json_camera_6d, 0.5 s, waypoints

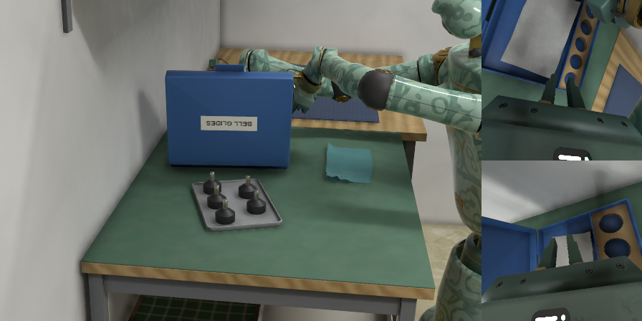R -103 -115 2053, -68 73 -4, -7 -1 100, 20. L 109 -120 2067, -53 66 53, -8 -66 74, 20. Base. Camera 747, 2 -93 -37
{"right": {"position": [-0.103, -0.115, 2.053], "rotation": [-0.732, -0.679, -0.061, -0.074, -0.010, 0.997], "gripper": 0.020}, "left": {"position": [0.109, -0.120, 2.067], "rotation": [-0.846, -0.347, -0.405, -0.083, -0.664, 0.743], "gripper": 0.020}, "base": [0.000, 0.000, 0.000]}

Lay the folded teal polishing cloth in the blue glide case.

{"right": {"position": [-0.102, -0.118, 2.051], "rotation": [-0.733, -0.678, -0.061, -0.073, -0.011, 0.997], "gripper": 0.020}, "left": {"position": [0.110, -0.122, 2.065], "rotation": [-0.847, -0.346, -0.404, -0.085, -0.662, 0.745], "gripper": 0.020}, "base": [0.000, 0.000, 0.000]}
